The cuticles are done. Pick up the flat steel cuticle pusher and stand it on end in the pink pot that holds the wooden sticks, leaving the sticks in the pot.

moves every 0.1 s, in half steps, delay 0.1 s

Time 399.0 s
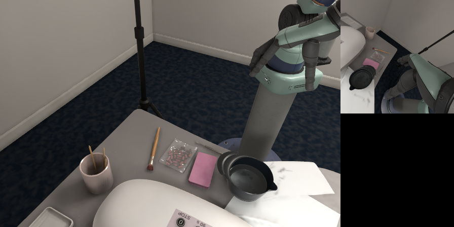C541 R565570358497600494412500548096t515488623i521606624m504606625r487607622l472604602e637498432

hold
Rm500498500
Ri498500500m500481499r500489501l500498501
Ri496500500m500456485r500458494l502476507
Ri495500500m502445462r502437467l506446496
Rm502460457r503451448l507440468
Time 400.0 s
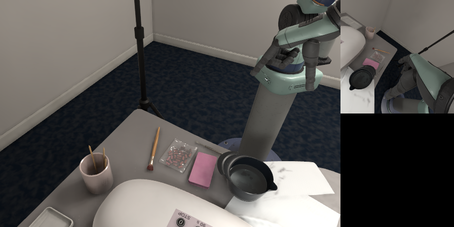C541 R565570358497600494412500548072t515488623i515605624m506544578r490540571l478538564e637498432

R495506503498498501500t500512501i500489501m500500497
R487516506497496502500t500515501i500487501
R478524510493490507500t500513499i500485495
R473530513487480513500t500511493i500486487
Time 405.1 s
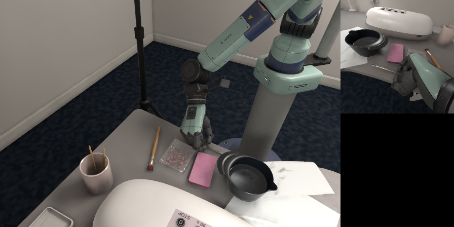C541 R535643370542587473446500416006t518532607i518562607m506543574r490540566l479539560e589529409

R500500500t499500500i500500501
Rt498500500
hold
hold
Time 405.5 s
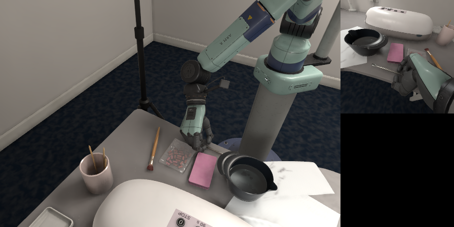C541 R535643370542587473446500416005t518532606i518561608m506543574r490540566l479539560e588529410

Rt499500500
Ri500501500
R500500500t500505500i501495500
hold
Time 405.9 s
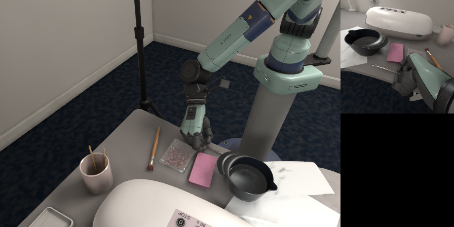C541 R535643370542587473446500416005t517532606i518561608m506543574r490540566l479539560e588529410

Ri500495500
Ri500495500
Ri500495500
Rt500497500i501495499
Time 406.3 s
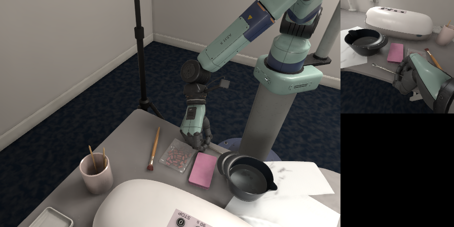C541 R535643370542587473446500416000t518537606i519555608m506543574r490540566l479539560e588529410

Rt500500499i500498498
Rt501504498i501496497m500500498r500501498l500500498
Ri500497498m500500497r500500497l501500497
Rt500503499i500498499m500500497r500500497
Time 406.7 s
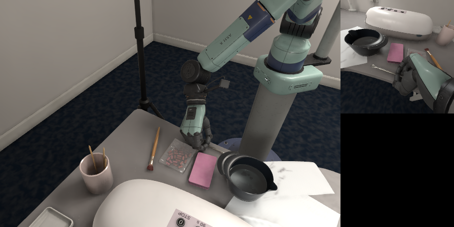C541 R535643370542587473446500416000t518536606i519553607m506543573r490540565l478539559e588529410

Rm500500497r500500497l501501497
Rm500500497r500500497
Rm500500497r500501498
hold
hold
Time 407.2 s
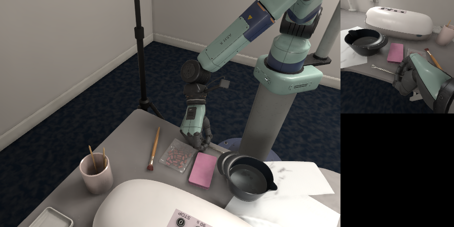C541 R535643370542587473446500416000t518536606i519553608m507543568r491541561l479540555e588529410

R500492500m500501499r499501499l500500499
R500480500
R496450498
R489424495497500502500
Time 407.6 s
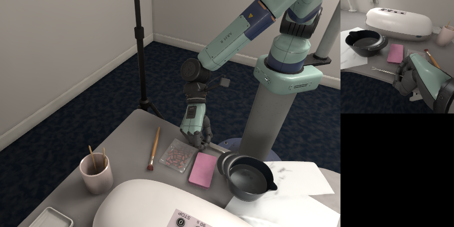C541 R535641370542587473446500416000t517536606i519553608m507544567r490541560l479540554e589528410

R479404490488500510500
R471400488477498520500e519452533
R467412486472498530500
R467426486471498536500
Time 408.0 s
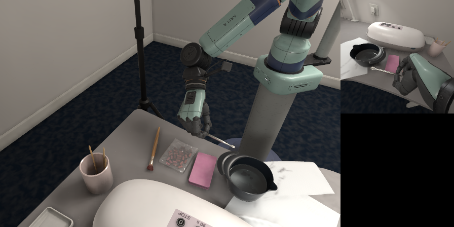C541 R531626368536587466447489416000t517536606i519553608m507544567r490541560l479540554e592520415

R466436484474498541500i501497499r500500499
R465442483476498544500t501504498i501496498m500500499
R461444480483498547500m500500498r500501498l500501499
R458448480489498548500t501505498i501495497m500500497r500501498l500501498e517490501
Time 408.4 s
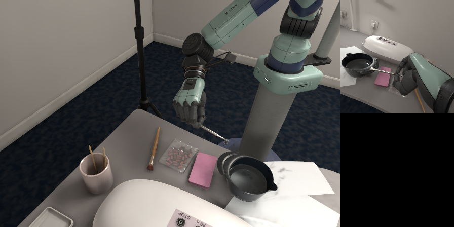C541 R525615365516587453453465419000t518536606i519553608m507544567r490541559l479540554e594516419

R454448478494498549500r500501498e520494494
R449450476499498549500m500501498r500501498l500501498
R446450473504496550500
R441452472509496549500t500506497i500494496
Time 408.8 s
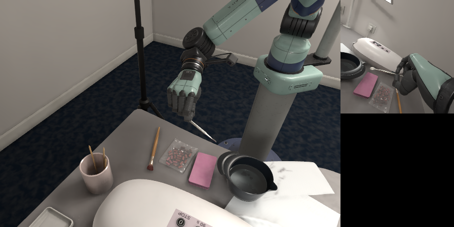C541 R516607361492586450467451420000t518536606i520553608m507545564r490543557l478542551e597514419

R439454469515496548500r500500499
R436456468518496546500t501507497i501493496
R433458467521496543500e512516475
R432460466524496544500
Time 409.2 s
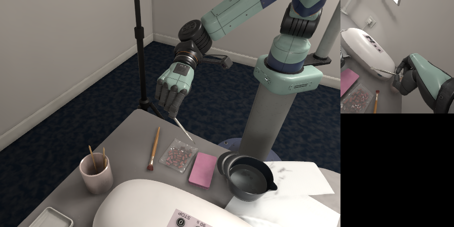C541 R504599356469585457483451415000t517536606i519553608m507545563r490543556l478542551e599515417

R431464464526498543500
R429468465529498541500
R430470462531498540500
R428474463534498537500
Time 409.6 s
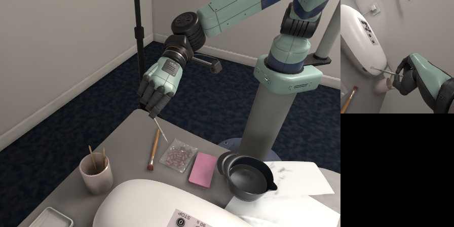C541 R492593350450581469495462408000t517536606i519553608m507545563r490543556l478542551e600519412

R430478462535498535500e490548463
R429482465535498535500
R431486464536498534500
R432488466536500534500
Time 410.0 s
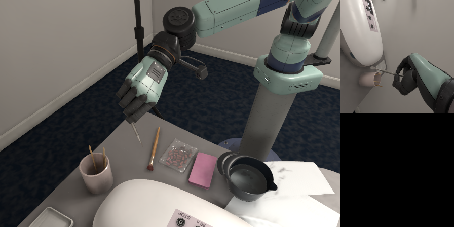C541 R479589345434574484503481402000t517536606i519553608m507545563r490543556l478542551e598526407

R428492463536500534500
R424496461534500533500
R421502461526500526500
R424508461515500516500
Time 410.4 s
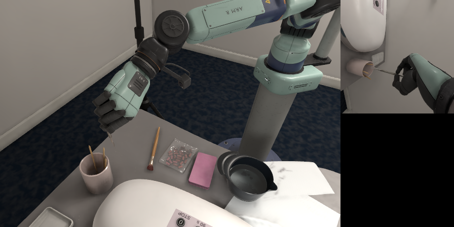C541 R466587339422562498504502400000t517536606i519553608m507545563r490543556l478542551e593538401

R438512471
R458512480502500503500
R476508489
Rt501505498i501495497m500500499
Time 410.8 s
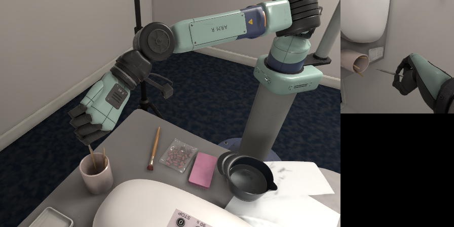C541 R457589334419558501504508400000t518536606i519553608m507545563r490543556l478542551e583550400

Rt501503499i501496498m500499500r500500501
Rm500499502r500500502l501499502
Rt500503499m500499503r500499502
Rr500499502
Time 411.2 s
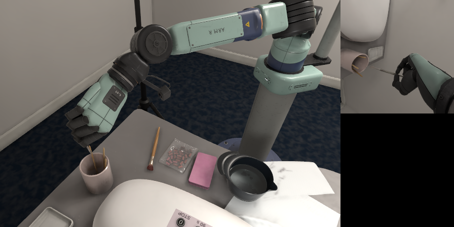C541 R456589334418558501504508400000t518536607i519553608m507544564r490542557l478541552e581552401

R500504500
R499512498
R497528495503502498500
R494548487507502496500
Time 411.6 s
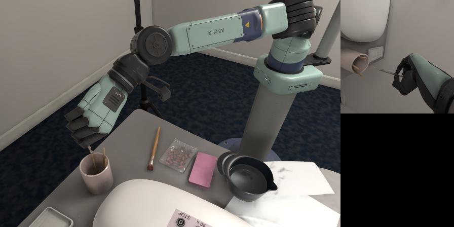C541 R456590334419558501504508400000t517536607i519552608m507544566r490542559l479541553e581552401

R492564484510504493500
R489574483512506492500
R491578487513506494500
R493580490511504495500
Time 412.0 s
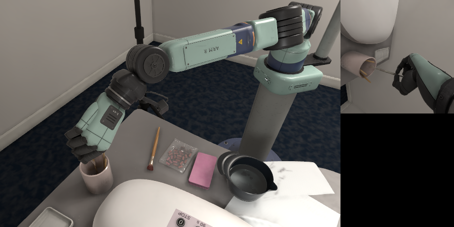C541 R454601332421561507501513401000t517536607i519552608m507544566r490542559l479541553e577560401

R496576493507502496500
R498568497
R499558498502500499500
R500546500
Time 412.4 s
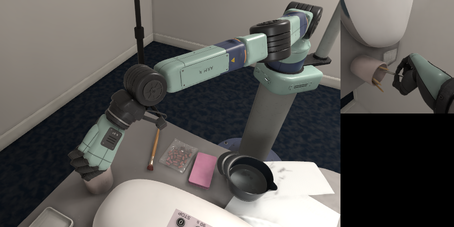C541 R454613331422562510500517401000t517536607i519552608m507544566r490542559l479541553e573569401

R500534500
R500522500
R500514500
hold
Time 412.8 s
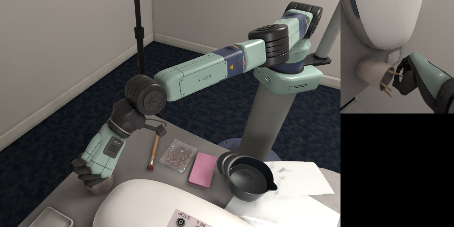C541 R454619331422562511501518402000t517536607i519552608m507544566r490542559l479541553e573572401

hold
hold
Ri500497498m500500501l500500501
R503500501t500501499i500499499
R504498499t500499500i500501500m500500499l500500499
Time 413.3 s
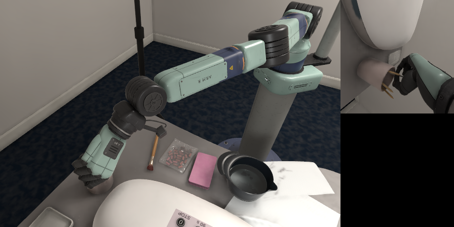C541 R454619331422562511501518402000t517536607i519552608m507544566r490542559l479541553e573573401

R506496498t500497500i500503500m500500499l500500499
R509490499t500494501i500505500
R514482500i499509500m500500504r500500502l500500502
R528464499t500498500m500500506r500498503l500500503
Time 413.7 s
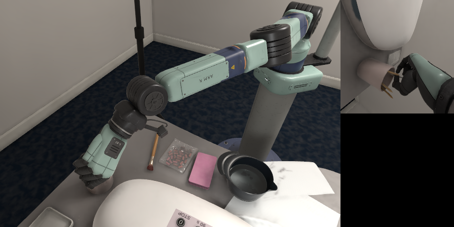C541 R454619331422562511501518402002t517533607i519555608m507544565r490542559l478541553e574572400

R540446500t500500499m500500506r500498504l500500503
R554428505m500500505r500498503
R563418511r500500502l500500502
R567412518r500500502
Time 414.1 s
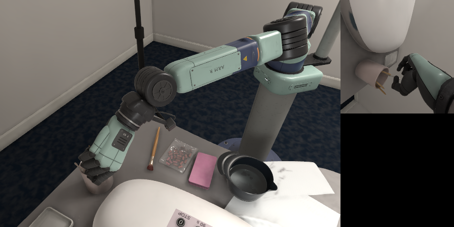C541 R460611331422562510501517402007t517531607i518563608m507544572r490539563l478541556e582564396

R569414524r500501502l501498503
R565422526r500501502
R558432526l500499501
R544448524l500500501
